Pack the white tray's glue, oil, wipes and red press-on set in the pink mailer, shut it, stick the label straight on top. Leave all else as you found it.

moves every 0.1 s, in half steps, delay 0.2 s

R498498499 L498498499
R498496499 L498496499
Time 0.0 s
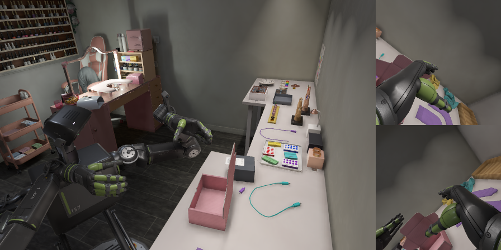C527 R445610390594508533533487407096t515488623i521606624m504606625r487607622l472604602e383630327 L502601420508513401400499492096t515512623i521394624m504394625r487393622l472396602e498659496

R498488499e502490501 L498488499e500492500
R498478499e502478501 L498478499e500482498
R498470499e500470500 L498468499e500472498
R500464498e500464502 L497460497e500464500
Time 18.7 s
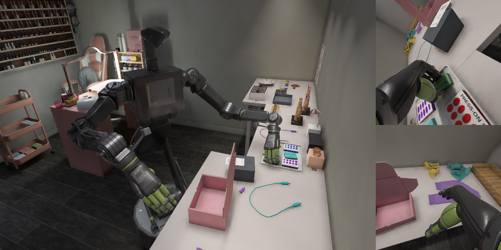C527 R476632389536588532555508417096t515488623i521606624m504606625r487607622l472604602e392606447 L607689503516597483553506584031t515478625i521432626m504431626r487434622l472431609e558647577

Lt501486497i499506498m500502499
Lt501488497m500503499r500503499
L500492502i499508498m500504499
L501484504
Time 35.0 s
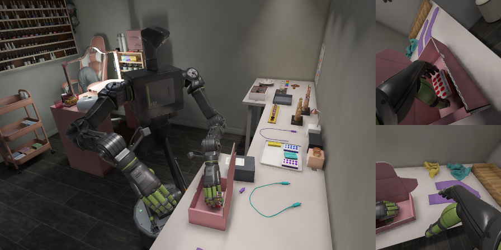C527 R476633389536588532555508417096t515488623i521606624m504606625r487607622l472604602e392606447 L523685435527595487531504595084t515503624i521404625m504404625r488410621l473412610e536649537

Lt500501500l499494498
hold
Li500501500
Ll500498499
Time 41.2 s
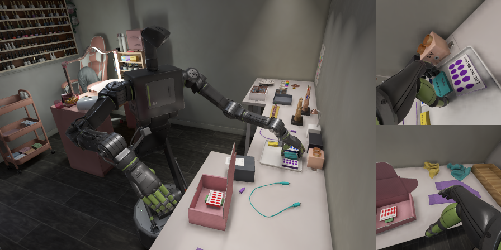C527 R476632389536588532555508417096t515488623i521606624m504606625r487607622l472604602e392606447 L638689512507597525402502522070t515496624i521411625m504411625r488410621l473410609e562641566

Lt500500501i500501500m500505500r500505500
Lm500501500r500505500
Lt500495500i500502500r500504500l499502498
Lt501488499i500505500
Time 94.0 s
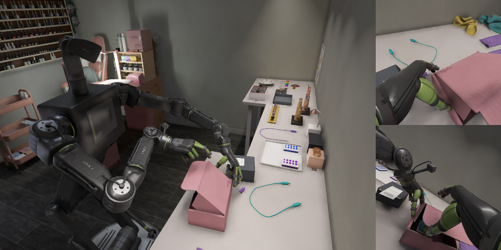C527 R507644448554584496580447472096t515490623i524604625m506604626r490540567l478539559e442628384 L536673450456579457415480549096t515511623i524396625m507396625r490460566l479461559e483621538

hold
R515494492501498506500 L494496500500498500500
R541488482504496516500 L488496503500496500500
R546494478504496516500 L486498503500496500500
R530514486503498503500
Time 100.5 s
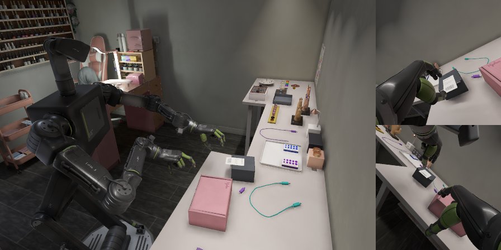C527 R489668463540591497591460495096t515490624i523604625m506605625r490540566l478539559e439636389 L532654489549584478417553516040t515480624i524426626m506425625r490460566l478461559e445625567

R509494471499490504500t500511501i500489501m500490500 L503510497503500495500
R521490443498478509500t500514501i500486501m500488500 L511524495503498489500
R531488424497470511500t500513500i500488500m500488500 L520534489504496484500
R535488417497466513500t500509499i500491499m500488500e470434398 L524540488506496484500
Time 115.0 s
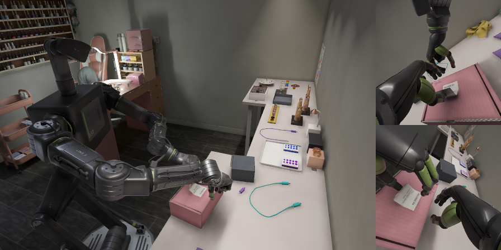C527 R522666420493600505561501579032t515523624i523570625m506570625r490540567l479539560e445604374 L505661435541591489413542526045t514484624i524424625m506424625r490460566l479461560e453635522

R469494501497530503500 L483506506489500464500e479528514
R467498506499522502500 L484506508489500464500e478526512
R462502512499510502500 L484508508491500463500e479526507
R459504518 L487506505493500473500t500501500
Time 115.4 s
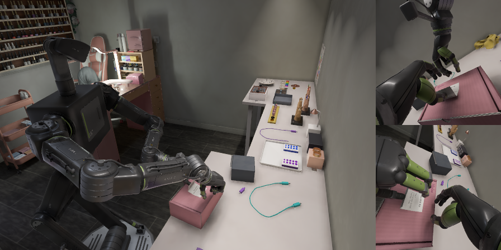C527 R516665420492600504578504563032t515523624i523570625m506570625r490540567l479539560e440598366 L502662436564575482428566521045t515484624i524424625m506424625r490460566l479461560e449641527

R460506522e491490490 L492500502497500486500
R469508518e497490497
R480512511
R489512507
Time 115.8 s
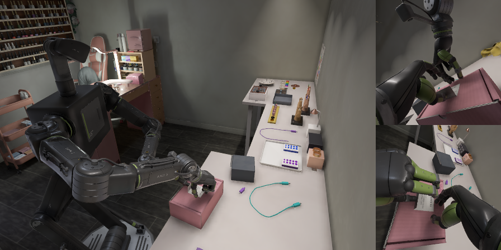C527 R508667424491600503579505561032t515523624i523570625m506570625r490540567l479539560e437595362 L501663436575563479440578518045t515484625i524424625m506424625r490460566l479461560e446645528

R495514503
R499510502 Lt500499500
R497510503
R496510501
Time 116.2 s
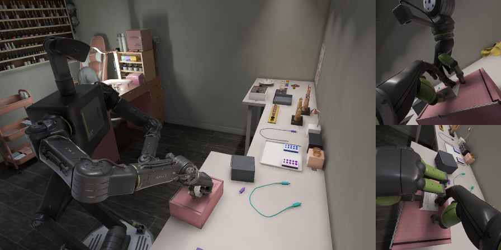C527 R506670425491600504579505561031t515523624i523570625m506569624r490540567l479539560e437595362 L501663436575563479440578518046t515485625i524424625m506424625r490460566l479461560e445645528

hold
Ri501502500m500503502
Rm500504502
hold
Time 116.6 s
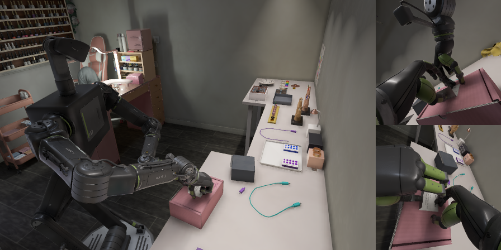C527 R507670425492600504579504561030t515523624i523569625m506568624r490540567l479539560e437596362 L500663436575563479440578518046t515485625i524424625m506424625r490460566l479461560e445645528

R494510500m500505503 L495498505t500498499
Ri500502501m500506503 L488496509
L481496513t500497499
Ri500502501m501507503 L475496516
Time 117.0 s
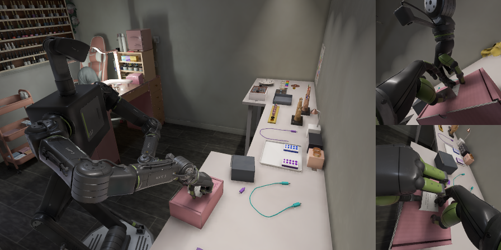C527 R507670425492600504579504561030t515524624i524570625m506568624r490540567l479539560e437596362 L500663437575563479440578518046t515485624i524424625m506424625r490460566l479461560e445645528

Rm501507503 L479498514t500499500
R496512499m501507503 Lt499500500
hold
Rm500508503
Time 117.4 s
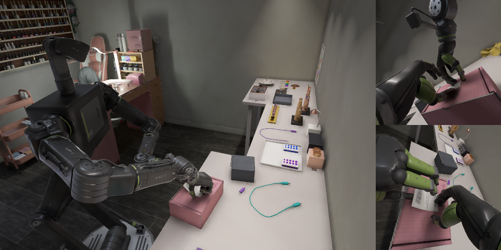C527 R507670425492600504579504561031t515524624i524571626m506569625r490540567l479539560e437596362 L496662439575563479440578518043t515482624i524424625m506424625r490460566l479461560e444646531

hold
hold
Ri500501500m500509503
Rm500509504
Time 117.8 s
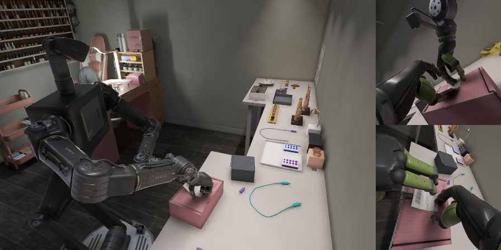C527 R507670425492600504579504561031t515524624i524571626m506569625r490540567l479539560e437596362 L496662439575563479440578518044t515482624i524424625m506424625r490460566l479461560e444646531

hold
Rm500510504
L500500500
Ri500499500m500511504
L499498502
Rm500512504 L490500509
L483502513
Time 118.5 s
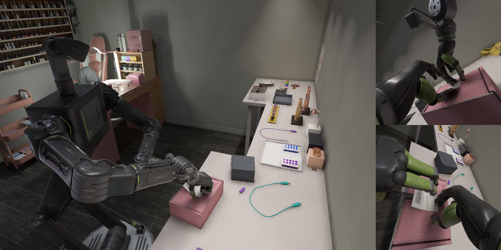C527 R507670425492600504579504561031t515524624i524571626m506569625r490540567l479539560e437596362 L496662439575563479440578518044t515482624i524424625m506424625r490460566l479461560e444646531

hold
Rm501513504
L499500502
Rm501513504
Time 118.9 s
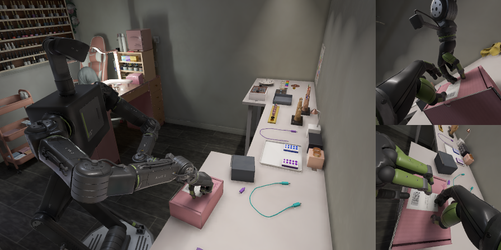C527 R507670425492600504579504561031t515524624i524570626m506569625r490540567l479539560e437596362 L494663440575563479440578518044t515482624i524424625m506424625r490460566l479461560e443647532

Rm501514504
Rm500514504
R496504501t500504500i500494500m500499502 L489498505
R496490501m500497501 L472500511e496504509
R490482509500496500500t500504500i500494500m500495500 L461502516e493508512
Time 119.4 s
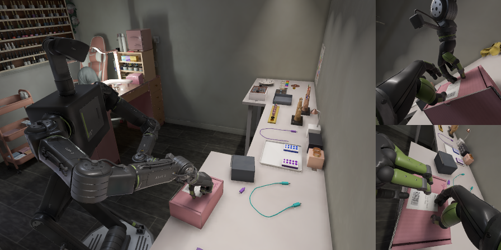C527 R507670425492600504579504561031t515524624i524570626m507569625r490540567l479539560e437596362 L493663440575563479440578518044t515482624i524424625m506424625r490460566l479461560e443647532

R482480525502488491500t500504500i500496500m500494499 L458504515e488510511
R474484535500484485500m500496499 L462508512
R469494541497484486500t500503501 L471510507
R470502538495490489500t500503499i499497499m500498499r500500499 L481514505
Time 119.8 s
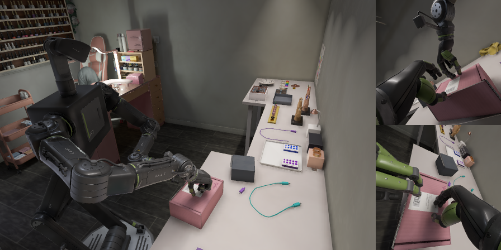C527 R505667427494600504577502564021t515528624i524564626m506565626r490540567l479539560e436594361 L487664443575563479440578518044t515482624i524424625m506424625r490460566l479461560e441649535

R475508533494496491500t500501500i500500499m500499500 L488516501
R482510525495500495500 L492516500
R487512516497500497500i500502501 L493516498
R492514508 L495516497
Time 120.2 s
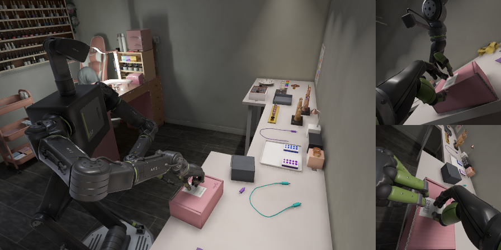C527 R500667435503600500571498570015t515532624i523561625m506562625r490540566l479539560e437594362 L482667444575563479440578518044t515482624i524424625m506424625r490460566l479461560e439651535

R495514503 L498512499
R498512500 L500510498
Rt500501500 L501510498
R498494499e503492503 L505510497
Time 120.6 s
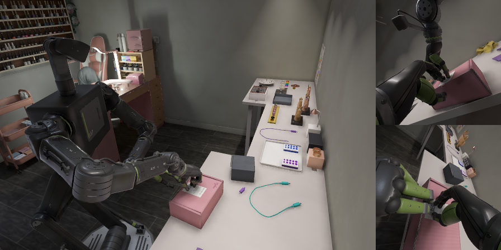C527 R498670437505600499571497570017t515531624i523562626m507562625r490540566l479539560e438596363 L481671443575563479440578518044t515482624i524424625m506424625r490460566l479461560e437653534

R498468499i501500499e500476498 L509508496
R496442484t500488500i501512499m500512500 L513504493498500500500
R489432455t500483500i500517500m500517500 L514500490
R480434437 L516498488
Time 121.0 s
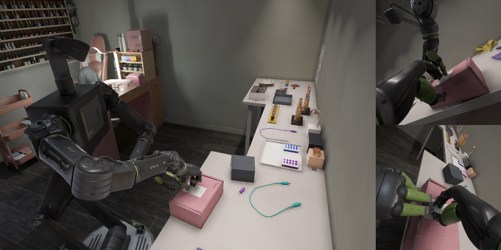C527 R498668437504600499571498570016t515531624i523563626m507562625r490540566l479539560e437593363 L483673442575563479440578518044t515482624i524424625m506424625r490460566l479461560e437653533

R472442431 L516498488e513492486
R476458446 L512498491
R490480476
L500498502
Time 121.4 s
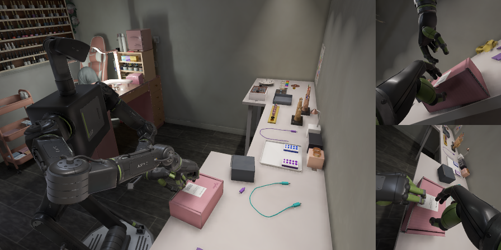C527 R494654424505600499571497570048t515515624i524579626m507579625r490540566l479539560e427587353 L486674439575563479440578518044t515482624i524424625m506424625r490460566l479461560e438652530

hold
hold
hold
hold
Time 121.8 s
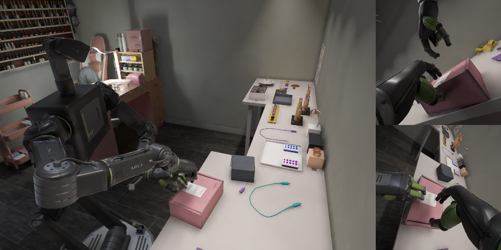C527 R493652421504600499571498570050t515514624i524579626m507579625r490540566l479539560e424586351 L487674438575563479440578518044t515482624i524424625m506424625r490460566l479461560e439652530

R498500500 L496498501
R498500500 L496498501
hold
hold
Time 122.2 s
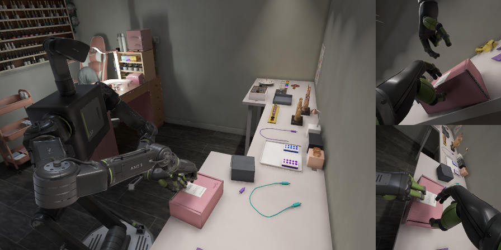C527 R493652421504600499571498570050t515514624i524579626m507579625r490540566l479539560e424586351 L487674438575563479440578518044t515482624i524424625m506424625r490460566l479461560e439652529

R489490488t500495500i500505500m500505500 L507496496
R481484474 L516494490
R477484467 L522496482
R479484466 L526498479
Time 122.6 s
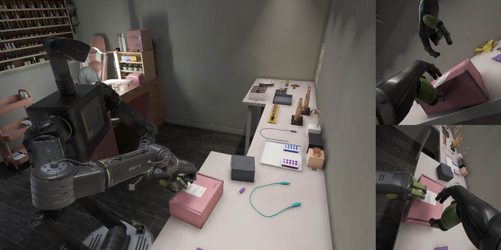C527 R492651418505600499571498570054t515512624i524582626m507581625r490540566l479539560e423586350 L488674437575563479440578518044t515482624i524424625m506424625r490460566l479461560e439652529

R480484468 L528498479
R480484470 L530496478t500500501
R480484470e467496483 L530496478
R481484472e470494487 L526498481t501499501
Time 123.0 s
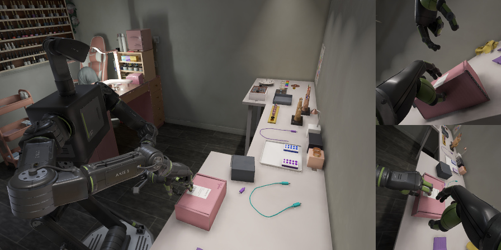C527 R487648410505600499571498570059t515509624i524584626m507584625r490540566l479539560e414586345 L494674432575563479440578518044t515483624i524424625m506424625r490460566l479461560e440651524

R487490483 L514498490
hold
hold
hold
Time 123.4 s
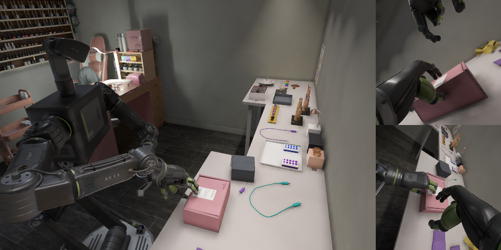C527 R484646405505600499571497570059t515509624i524584626m507584625r490540566l479539560e408586342 L499673429575563479440578518044t515483625i524424625m506424625r490460566l479461560e441649519

R497498503
hold
L499498502t500499499
hold
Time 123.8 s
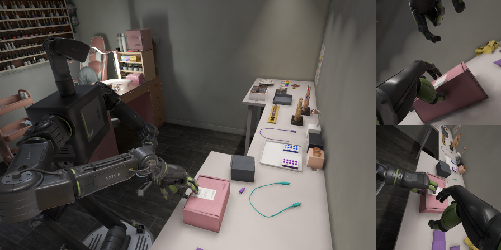C527 R484646405505600499571498570059t515509624i524584626m507584625r490540566l479539560e408586342 L499673429575563479440578518044t515483625i524424625m506424625r490460566l479461560e441649519

hold
R492498494500508500500t500489500i500511500m500512500 L484490510t500512500i500488500m500488500e502496510
R484498487500516500500t500481499i500520499m500521500 L468478522500500502500t500506500i500494500m500493500e504498524
R482496484498518500500t500482499 L469458543505500513500t500517500i500484500m500484500e509490545
R482496484498518500500m500510500 L481442563510500524500t500518500i500482500m500479500e519478561
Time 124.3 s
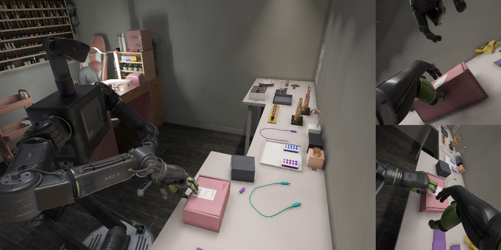C527 R484646405504600499573498568063t515508624i524586626m507586625r490540566l479539560e407586342 L498673429575563479440578518047t515484624i524422625m506422625r490460566l479461560e442649520

R484496485500518500500 L498432575512500530500t500517500e527464566
R482498486500518500500 L512434580513500534500t500512499e529454565
R484498483500518500500 L520438580513500534500i500496499e530446561
R484498483500518500500 L523448575513500534500e526446555
